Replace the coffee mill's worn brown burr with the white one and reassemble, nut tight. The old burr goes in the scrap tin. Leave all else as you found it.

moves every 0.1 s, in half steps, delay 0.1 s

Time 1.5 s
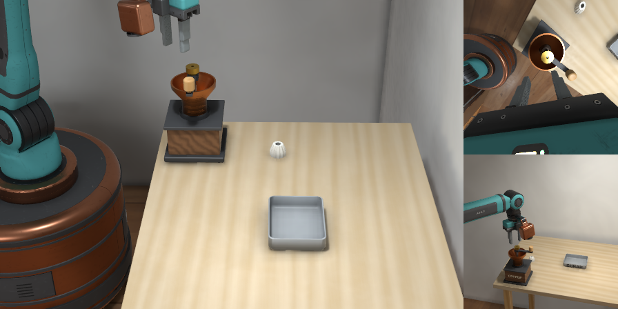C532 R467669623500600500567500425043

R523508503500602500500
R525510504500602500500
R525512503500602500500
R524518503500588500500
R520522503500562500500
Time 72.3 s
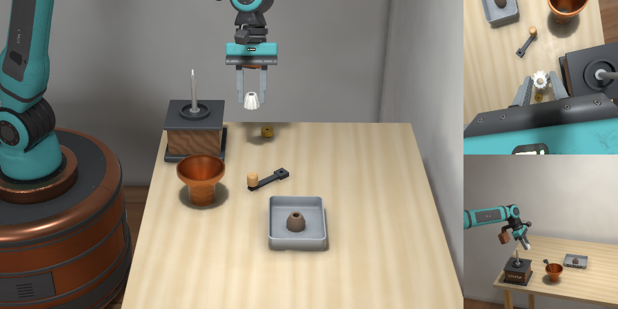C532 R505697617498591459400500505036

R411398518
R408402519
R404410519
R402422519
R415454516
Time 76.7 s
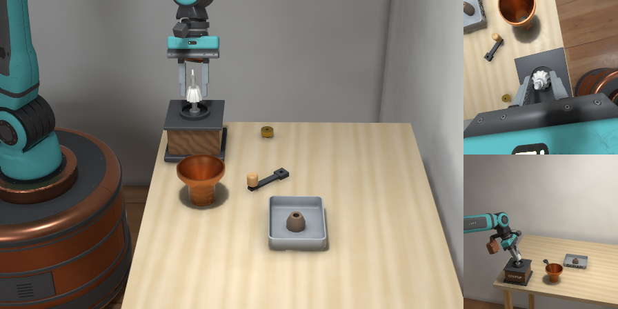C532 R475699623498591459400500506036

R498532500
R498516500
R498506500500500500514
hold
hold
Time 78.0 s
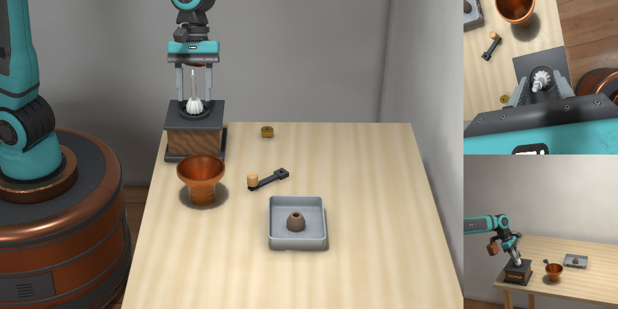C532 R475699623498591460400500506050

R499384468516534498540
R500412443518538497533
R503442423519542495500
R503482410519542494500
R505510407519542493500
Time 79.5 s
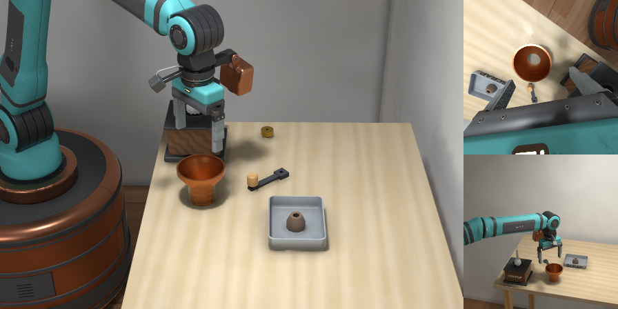C532 R479701578499600499438500578110

R501526488
R501510498500500500500
hold
hold
hold
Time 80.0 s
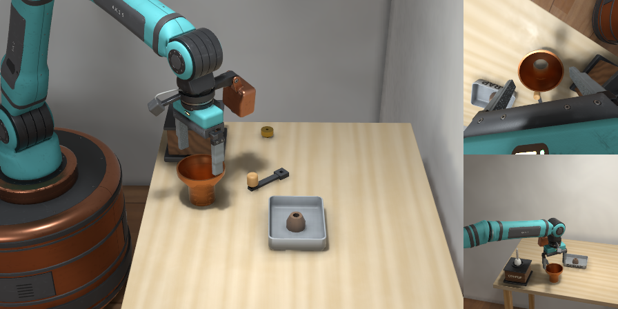C532 R479708573500600500441500581110

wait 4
R499496504
hold
hold
R500498503
hold
hold
R499510502
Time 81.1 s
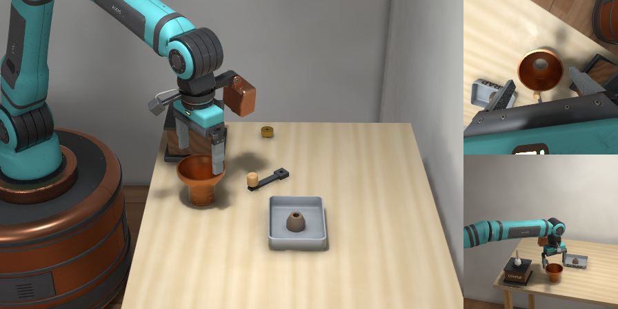C532 R480708574500600500441500581110

R499522502
R499534502
R499534502
R499528502
R499518502
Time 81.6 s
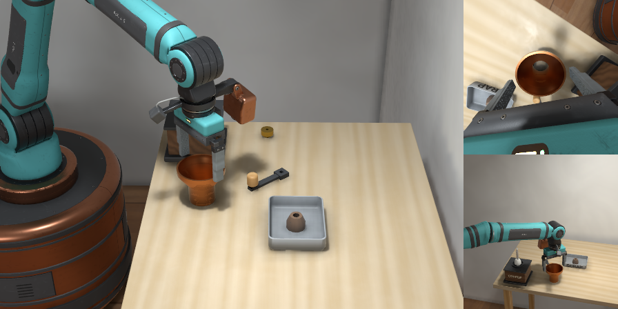C532 R480713574500600500441500581110

R500510503
hold
hold
R499498502500500500481
hold
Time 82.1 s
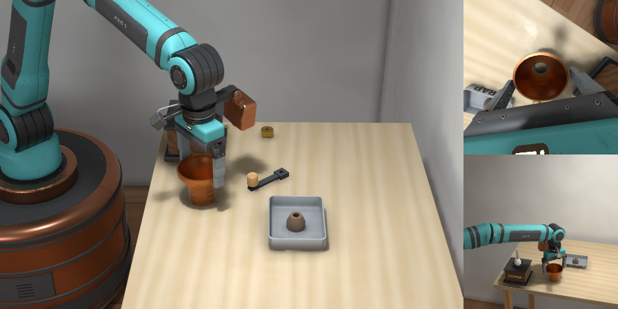C532 R480716574500600500441500581110

hold
hold
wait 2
R498476503
R498452506
R496420522498490499500
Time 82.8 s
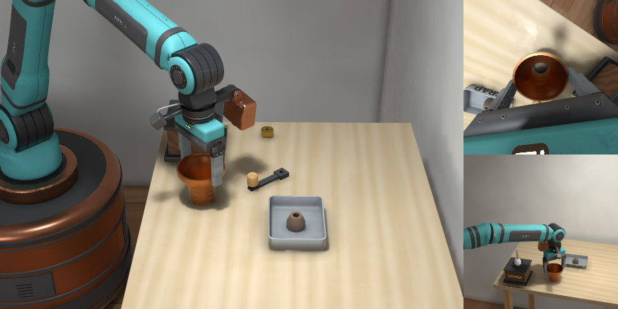C532 R480715574500600501441500581100

R496398539498480499500
R494388558498468499500
R494388567500462500500
R494396573500458500500
R494402574500456500500
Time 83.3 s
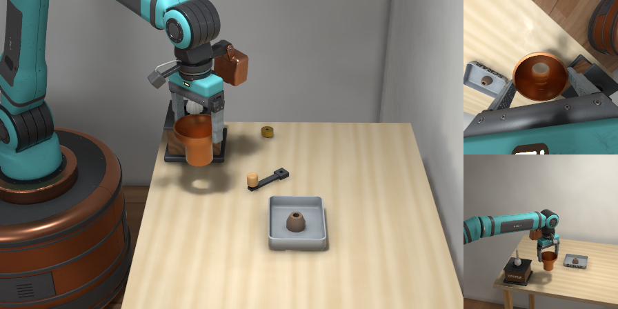C532 R479694583501600500427500568100

R493408575500456500500
R493410573500456500500
R492414575501456502500
R492414578501454502500
R492414584500456500500
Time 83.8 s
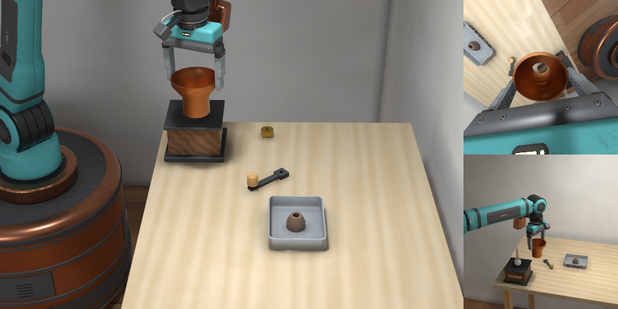C532 R477675599500600500409500540100

R493414589500456500500
R491420595500460500500
R491434595500464500500
R491466583500474500500
R492496566500484500500
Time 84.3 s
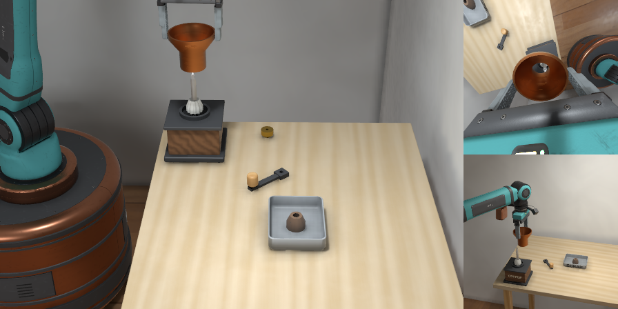C532 R476659618500600500401500511100

R495522539
R497530518
R498524506
hold
hold
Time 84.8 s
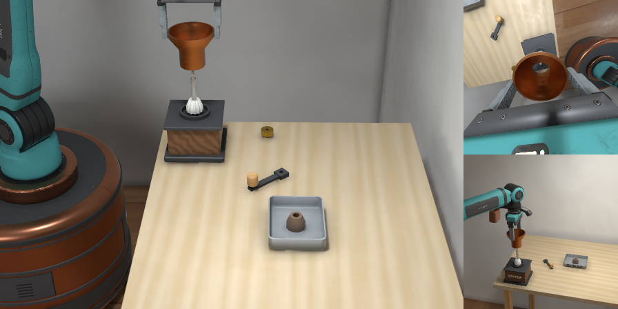C532 R475663625500600500400500506100

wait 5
R498496500
hold
hold
R498516500
R498536500
R498556500
R498564500
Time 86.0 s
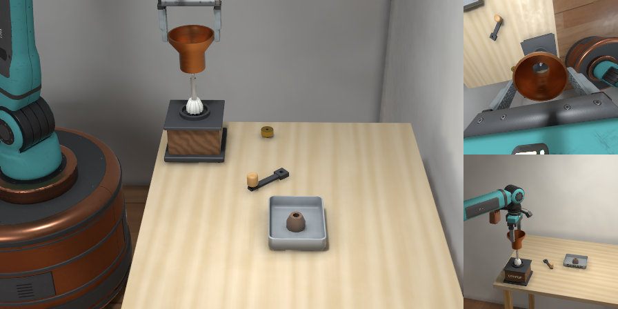C532 R475666624500600500400500506100

R498566500
R498568500
R498568502
R498566502500498500500
R498554502
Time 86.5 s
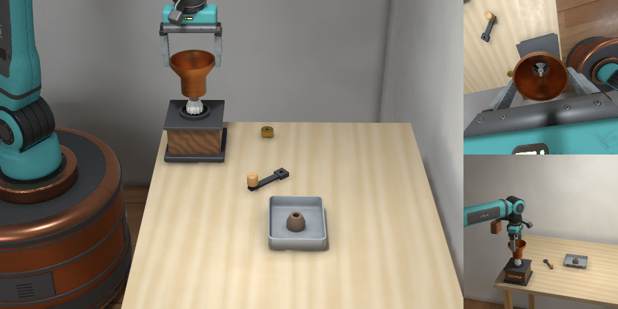C532 R475681624500600500400500506100

R498538500
R498520502
hold
R498498502
hold
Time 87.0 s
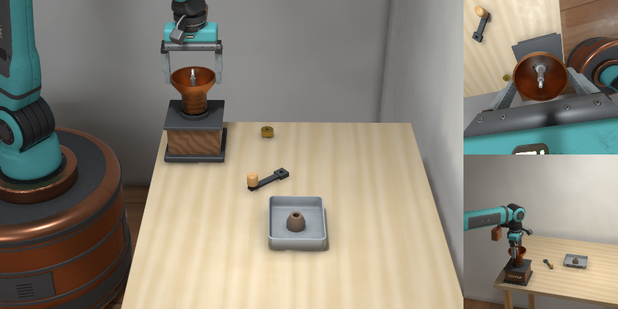C532 R475690624500600500400500505100

hold
R498498500
R498502500
R498506500
R498508502
R498508502
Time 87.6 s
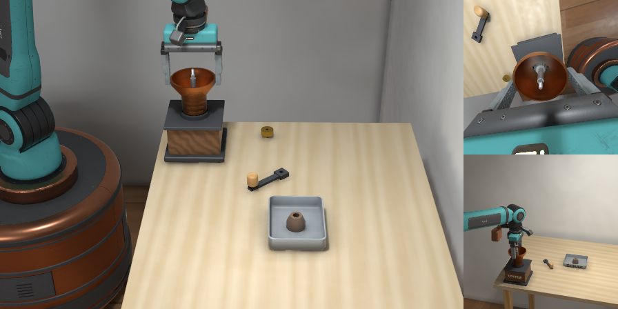C532 R475691624500600500400500505100

R498508502
R498506500
R500506500
R500504500
hold
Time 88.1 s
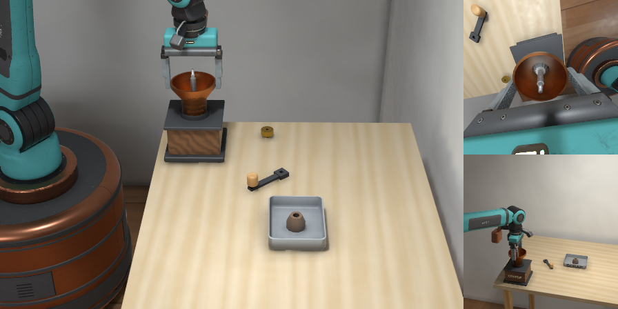C532 R475693624500600500400500505100

hold
R498496502
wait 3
R498498500500500500510
hold
hold
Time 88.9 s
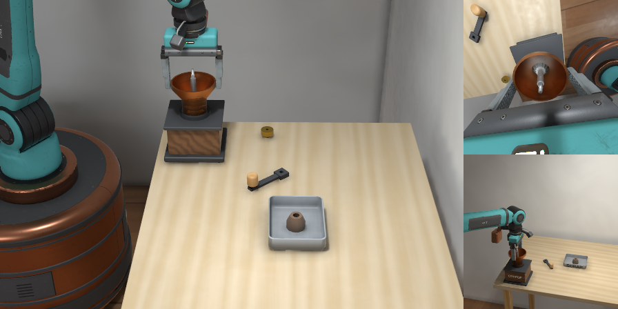C532 R475693624500600500400500505110

hold
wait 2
R500478502
R500456502500502500500
R506424498500508500500
R516406491500516500500
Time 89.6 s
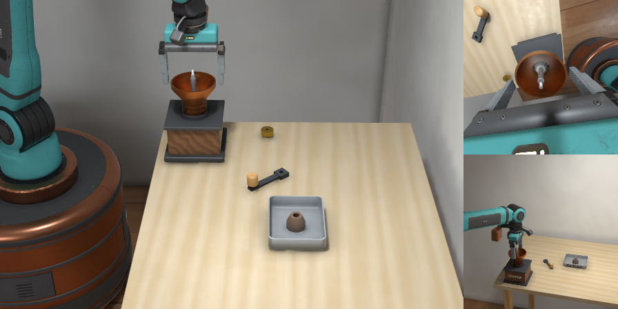C532 R475689624500600500400500506110

R535412476500522500500
R555438463500528500460
R574480450502534500460
R588514443502540500460
R589542441502542498460
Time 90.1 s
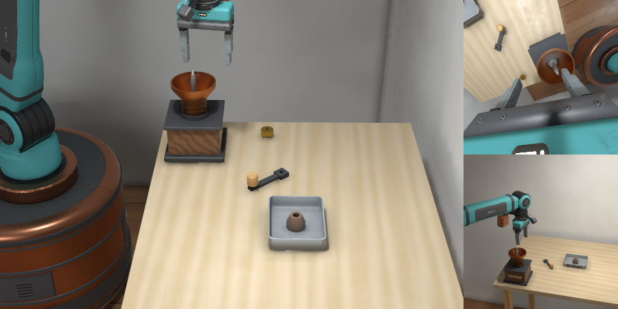C532 R485675617500600501403500525070

R585556442499544498500
R579564448499544498500
R574570450499544498500
R572578452502544499500
R570582453502544499500
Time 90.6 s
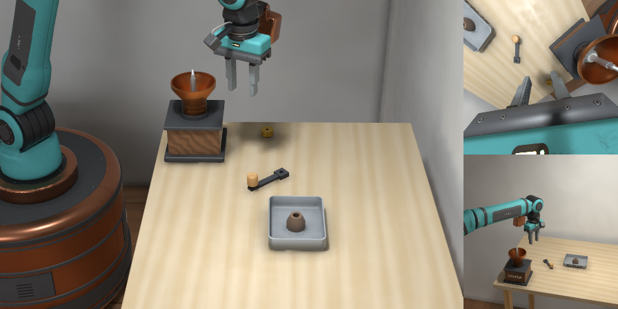C532 R504689606501600501416500555040

R570588454500544497500
R567592456500540497500
R563598459499536499500
R553596465499528499500
R537582476498518499500
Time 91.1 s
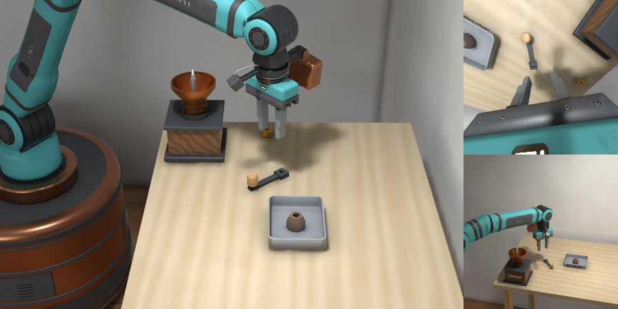C532 R518709596501600502437500577040

R520560488
R506534495
hold
hold
hold
